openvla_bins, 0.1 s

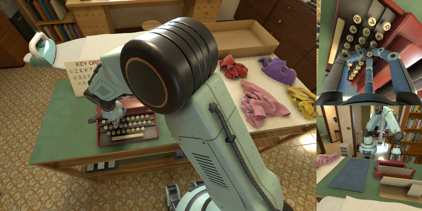R -199 63 700, -2 43 90, -14 -89 43, 13, tips 0 -14 147, 13 7 147, -13 8 147. Base. Head -8 56. Camera 1515, 0 -56 -83

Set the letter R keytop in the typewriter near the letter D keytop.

128 129 128 128 128 128 17 128 128 128 128 128 128 128 128 128 128 128 128 128 128
